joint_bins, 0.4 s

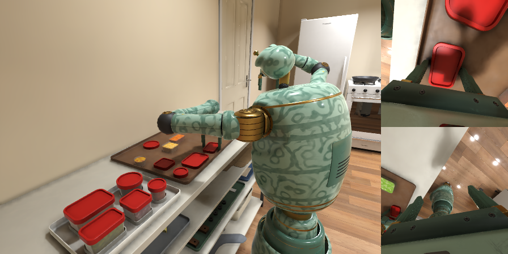R joints 165 66 -120 106 -115 141 -171, 412 -369 273, 1 0 -100, -42 -91 0, 110. L joints 100 36 -90 122 122 -110 59, 422 117 21, 0 0 -100, 89 46 0, 77. Torso joints 227. Base. Camera -325 814 484, 76 -57 -33, -61 -79 -5

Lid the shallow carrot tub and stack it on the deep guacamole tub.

128 128 128 128 128 128 128 255 127 128 128 128 127 128 127 87 128 128 128 128
